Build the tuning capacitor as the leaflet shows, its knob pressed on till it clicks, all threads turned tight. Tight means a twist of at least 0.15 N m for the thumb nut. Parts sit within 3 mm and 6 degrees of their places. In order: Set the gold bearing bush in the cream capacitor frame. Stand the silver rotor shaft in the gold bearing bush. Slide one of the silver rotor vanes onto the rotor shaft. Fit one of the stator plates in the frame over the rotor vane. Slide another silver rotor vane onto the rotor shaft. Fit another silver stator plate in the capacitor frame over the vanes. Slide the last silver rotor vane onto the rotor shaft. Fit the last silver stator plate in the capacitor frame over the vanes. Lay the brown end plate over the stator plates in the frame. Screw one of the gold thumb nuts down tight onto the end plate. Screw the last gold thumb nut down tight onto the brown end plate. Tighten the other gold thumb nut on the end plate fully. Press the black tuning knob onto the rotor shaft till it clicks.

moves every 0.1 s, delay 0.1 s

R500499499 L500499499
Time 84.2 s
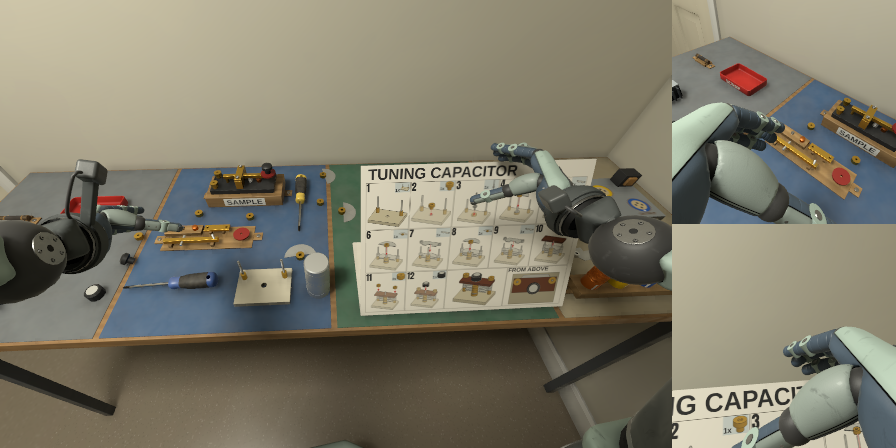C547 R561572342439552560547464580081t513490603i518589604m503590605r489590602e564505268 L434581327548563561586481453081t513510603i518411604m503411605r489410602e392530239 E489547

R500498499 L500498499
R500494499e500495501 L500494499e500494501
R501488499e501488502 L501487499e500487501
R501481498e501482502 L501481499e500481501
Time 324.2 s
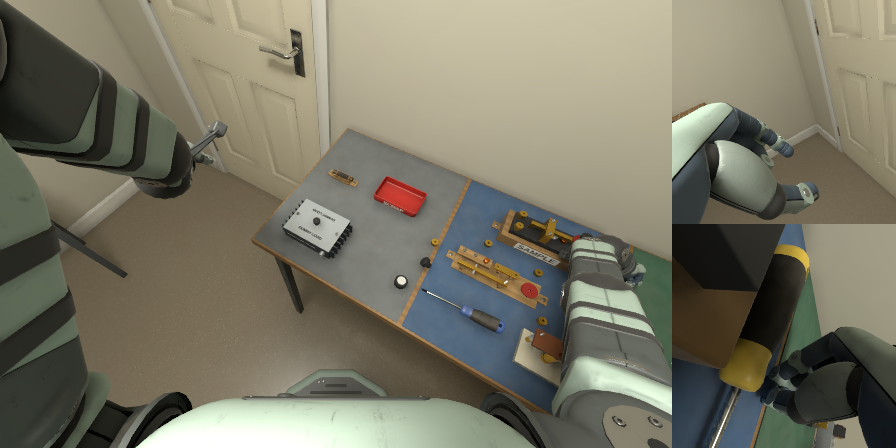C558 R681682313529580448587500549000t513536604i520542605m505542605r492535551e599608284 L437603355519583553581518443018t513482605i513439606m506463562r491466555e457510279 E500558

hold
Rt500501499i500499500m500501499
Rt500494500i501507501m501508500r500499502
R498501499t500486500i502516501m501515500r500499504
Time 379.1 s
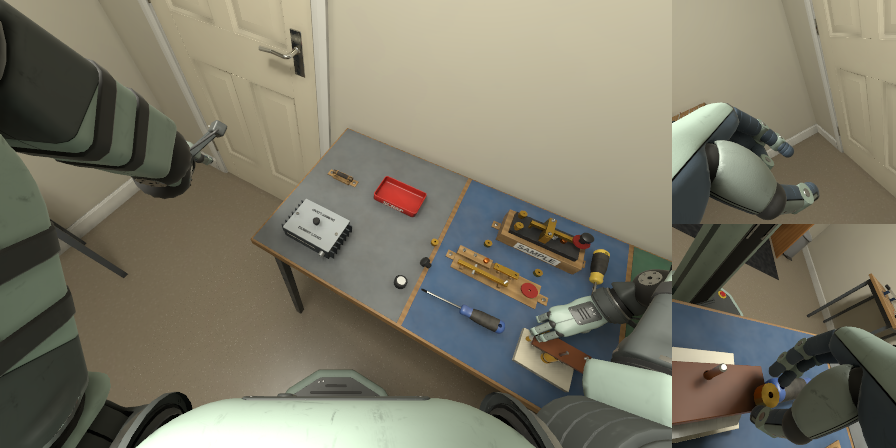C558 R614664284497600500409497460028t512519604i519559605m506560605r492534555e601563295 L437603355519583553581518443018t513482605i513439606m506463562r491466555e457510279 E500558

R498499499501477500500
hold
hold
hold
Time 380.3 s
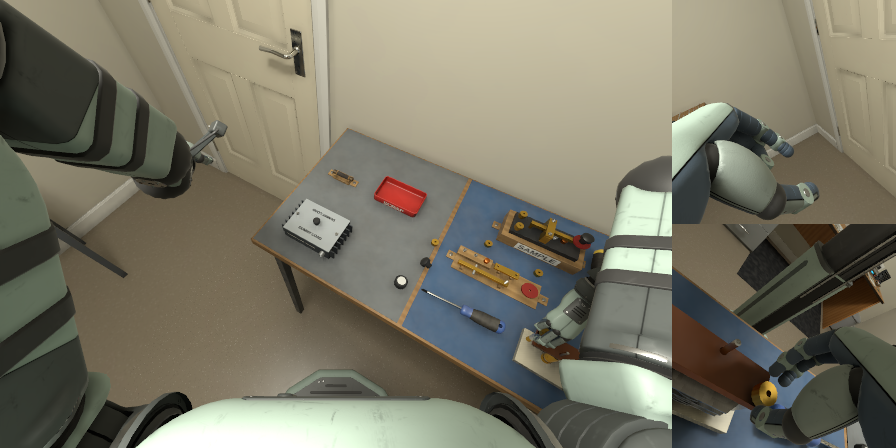C558 R614664284497600500425497434028t512519604i519559605m506560605r492534555e594565299 L437603355519583553581518443018t513482605i513439606m506463562r491466555e457510278 E500558

hold
R499501499t500503500i500495500m500495500
Rt500503500i500495500m500495500
Rt500503500i500495500m500495500
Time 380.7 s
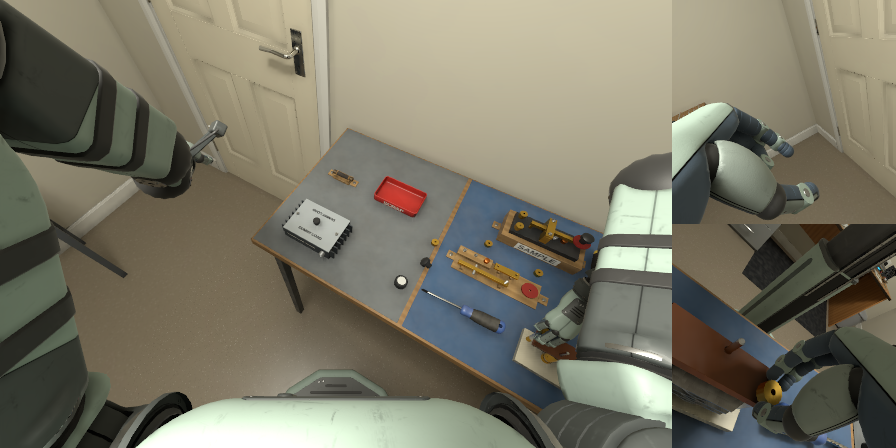C558 R614665284500600500425500434018t513523604i520553605m505554605r492534555e594565300 L437603355519583553581518443018t513482605i513439606m506463562r491466555e457510278 E500558

Rt500503500i500494500m500495500
Rt500499500i500499499m500499499
Rt501505498i500497498m500497498r500500499
R500499499501501500500t501512497i499495498m500495497r500500498
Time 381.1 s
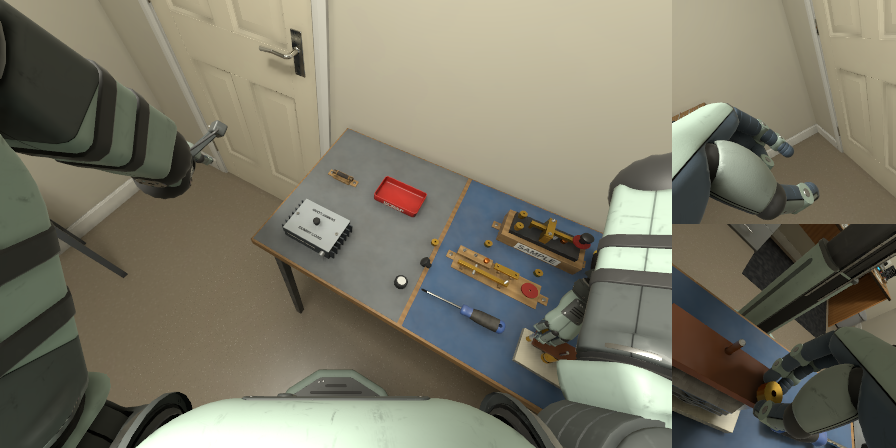C558 R614665284500600500425500434015t512524604i520551606m505552606r492534555e594565300 L437603355519583553581518443018t513482605i513439606m506463562r491466555e457510279 E500558

R500499499501506500500t502515496i499493498m500493497r500500497
R499499499500514500500m500493497
R499499499500531500500i498492497m500492497r500500498
R499499499500548500500r500500498
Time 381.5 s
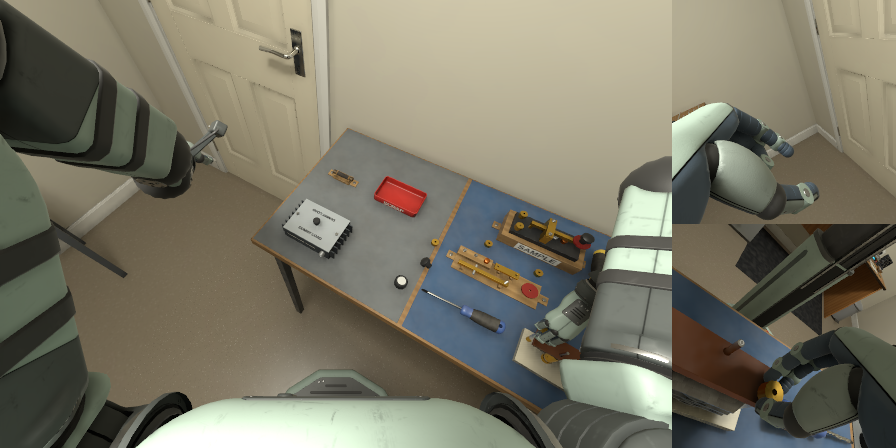C558 R614665284500600500416500445012t513526604i520550605m505551605r492534552e600563295 L437603355519583553581518443018t513482605i513439606m506463562r491466555e457510278 E500558

R499499499501556500500t501511497i498493498m499493498r500500498
R500499499501558500500t501509497i499494498r500500498
R499499499500558500500t501510497r500500498
R499499499500557501500t502509497m500494497r500500498
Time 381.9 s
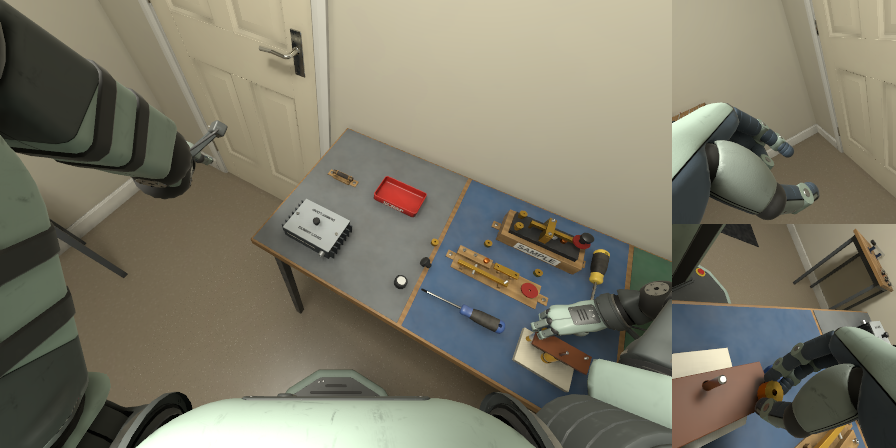C558 R614665284500600500401500512012t512526604i520550605m505551606r492534550e612559283 L437603355519583553581518443018t513482605i513439606m506463562r491466555e457510279 E500558

R499499500501557500500t502511497i499493498m500493497r500501498
R500499499501557500500
R500499499500558500500t502512496
R500499499500558500500r500501499
